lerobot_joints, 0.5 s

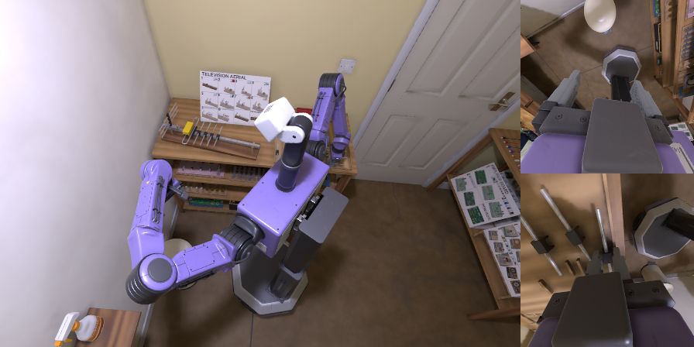R joints 151 50 -83 124 88 -27 -11, 24 -550 31, 0 0 -100, -55 84 0, 23. L joints 170 53 27 126 -24 -94 73, 380 250 323, 0 0 -100, 0 -100 0, 94. Torso joints 785. Base. Camera -123 451 1233, 29 -47 -83, -80 -59 6
{"right_j1.pos": 151.4, "right_j2.pos": 49.7, "right_j3.pos": -83.4, "right_j4.pos": 124.2, "right_j5.pos": 87.5, "right_j6.pos": -27.4, "right_j7.pos": -11.3, "right_grip.pos": 24, "left_j1.pos": 169.7, "left_j2.pos": 52.9, "left_j3.pos": 27.0, "left_j4.pos": 126.4, "left_j5.pos": -24.1, "left_j6.pos": -94.3, "left_j7.pos": 73.4, "left_grip.pos": 100, "t1.pos": 785.2, "forward.pos": 0.0, "left.pos": 0.0, "turn_left.pos": 0.0}

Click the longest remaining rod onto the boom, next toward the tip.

{"right_j1.pos": 150.5, "right_j2.pos": 45.4, "right_j3.pos": -84.4, "right_j4.pos": 126.4, "right_j5.pos": 84.7, "right_j6.pos": -30.0, "right_j7.pos": -6.6, "right_grip.pos": 0, "left_j1.pos": 169.7, "left_j2.pos": 53.0, "left_j3.pos": 26.9, "left_j4.pos": 126.4, "left_j5.pos": -24.2, "left_j6.pos": -94.3, "left_j7.pos": 73.3, "left_grip.pos": 100, "t1.pos": 785.4, "forward.pos": -0.1, "left.pos": 0.0, "turn_left.pos": 0.0}
